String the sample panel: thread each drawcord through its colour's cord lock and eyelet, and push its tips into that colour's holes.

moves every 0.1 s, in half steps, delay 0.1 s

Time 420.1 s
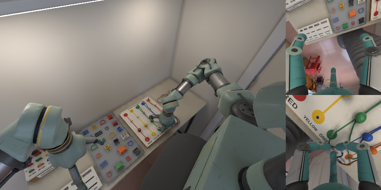C547 R531685353500600500542500591016t500484632i514508633m486508633e584602392 L447617281500600500561500579142t500582647i571459647m429459647e424562215

hold
R498500495500520500500
R493504490500540500500
R490508489502554501500
R490508489502558501500
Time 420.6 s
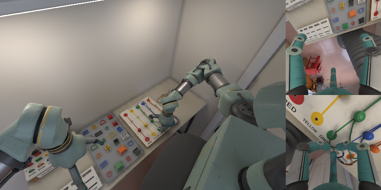C547 R530686352500600500552500586016t500484632i514508633m486508633e583603392 L447617281500600500561500579142t500582647i571459647m429459647e424562215

R492508490500560500500
R491508487500560500500
R491510487500558500500
R491510487500554500500
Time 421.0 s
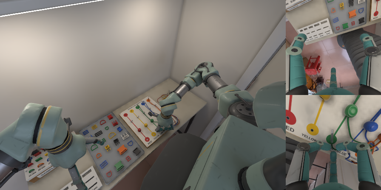C547 R528687350500600500579500561016t500484632i514508633m486508633e582608391 L447617281500600500561500579142t500582647i571459647m429459647e424562215

R494514493500540500500
R498516495500522500500
R499512497
R501506498500502500500
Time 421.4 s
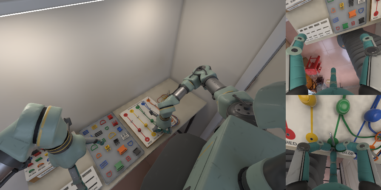C547 R527690349500600500593500538016t500484632i514508633m486508633e581612390 L447617281500600500561500579142t500582647i571459647m429459647e424562215

R501500498
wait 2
Rt500505500i496498500m504497500
hold
Rt500499500
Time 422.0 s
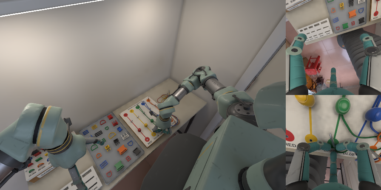C547 R527691349500600500593500536015t500485632i513508632m487508632e580613390 L447617281500600500561500579142t500582647i571459647m429459647e424562215

Rt500498500i496497500m504498500
Ri496497500m504498500
Rm504498501
Ri496498500m504498500
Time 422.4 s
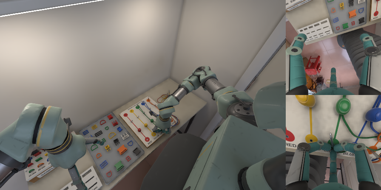C547 R527691349500600500593500537007t500485632i508504632m492505632e580613390 L447617281500600500561500579142t500582647i571459647m429459647e424562215

Ri496498500m504498500
Ri495498500m505498500
Ri495498500
Rt500503499i496499497m504499497
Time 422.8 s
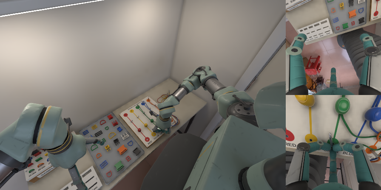C547 R527691349500600500593500536005t500484633i507503633m493503633e581612390 L447617281500600500561500579142t500582647i571459647m429459647e424562215

Rt500505498i494498495m506498495
Rt500505498
hold
hold
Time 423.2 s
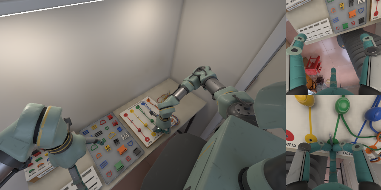C547 R527691349500600500593500536003t500486632i507502633m493503633e580612390 L447617281500600500561500579142t500582647i571459647m429459647e424562215

hold
R501498498
R501496498
R501492498
